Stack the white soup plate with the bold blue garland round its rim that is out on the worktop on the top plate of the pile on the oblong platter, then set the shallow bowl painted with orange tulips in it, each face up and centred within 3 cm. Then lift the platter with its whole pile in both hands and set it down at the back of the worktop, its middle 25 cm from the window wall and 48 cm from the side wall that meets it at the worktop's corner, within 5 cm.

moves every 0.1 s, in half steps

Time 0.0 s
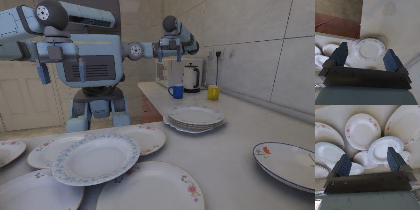C518 R427519372500600500597500526094e330490387 L516508467500600500597500526094e564486551

hold
hold
L504502495499498502500
L507502488498496506500
L511504481495492512500
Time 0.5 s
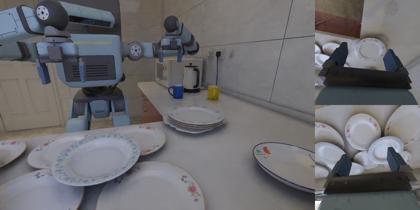C518 R427519372500600500597500526094e330490387 L517508465497600499596503528094e564487551

L516506472493488515500
L520510464493486518500
L526512457490484521500
L530514449491480524500
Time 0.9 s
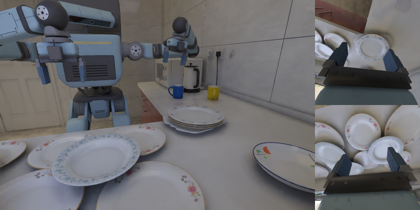C518 R427519372500600500597500526094e330490387 L521510458485599493592517536094e564492551

L536518442489478525500e505534488
L541522435488476527500e504552480
L547530419484472531500e503558474
L552536416486470530500e502544476
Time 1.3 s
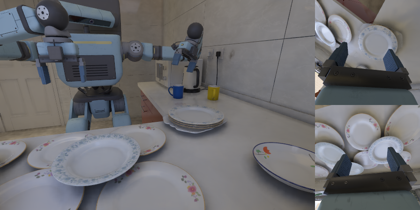C518 R427519372500600500597500526094e329490387 L531516442465591478575541551094e565500547

L552536416487470528500e502534473
L554540414488470527500e503528466
L557546410489468525500e502528463
L560550407489468522500e502524457
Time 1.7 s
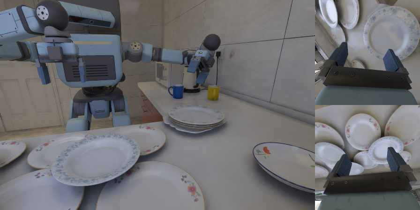C518 R427519372500600500597500526094e329490387 L543526422454580462552559562094e565507539

L562552408489468519500e501518452
L560554410491468516500e500516450
L561554412493468512500e500510448
L561552415494468508500e499502445
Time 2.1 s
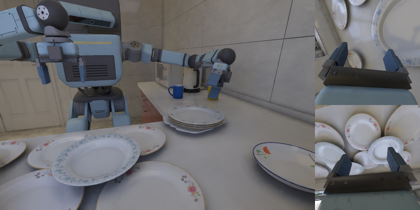C518 R427519372500600500597500526094e330490387 L556537402456572447529567568094e565511527

L563548419493470505500e498498446
L563542425493470502500e498492446
L565536432494472498500e497490448
L563526441494474495500e496490452
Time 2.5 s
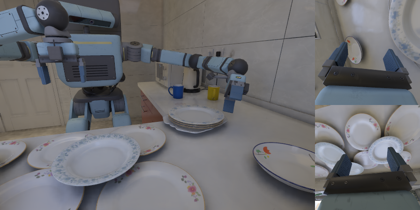C518 R427519372500600500597500526094e330490387 L569546386468570436514571570094e564510515

L562518448494476492500e496486455
L561512455495478491500e495480462
L558506462495480491500e497476463
L553500468495482491500e496478471
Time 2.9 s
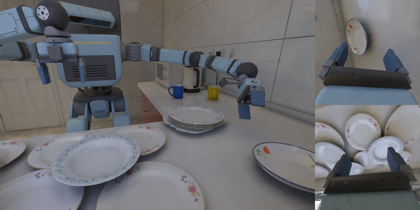C518 R427519372500600500597500526094e330490387 L582548376482568429508573568094e563506505

L547496475495484491500e495486478
L540494481496488492500e497484479
L530494486498490493500e497486485
L521494491498492496500e498490493
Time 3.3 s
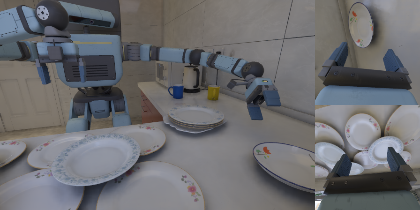C518 R427519372500600500597500526094e330490387 L590547372492567426506574567094e562503500

L511498496
L504500498498500499500
L500500500
hold
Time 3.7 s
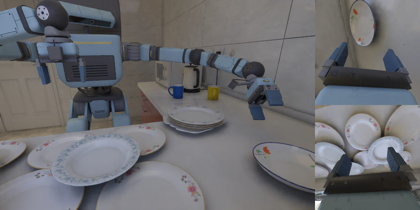C518 R427519372500600500597500526094e330490387 L590546371493567426506574566094e562502500

hold
R500508497501504493460
R501518493499508486460
R499528489498510477460
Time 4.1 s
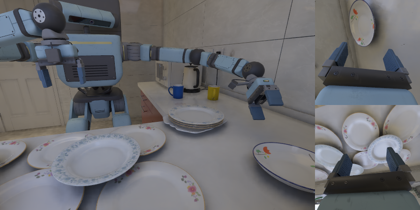C518 R427521371507600499597493522080e327492387 L590547371493567426506574566094e562502500

R499534486499512470460
R499538483500516469460
R500540482499516467476
R500540482498516465500
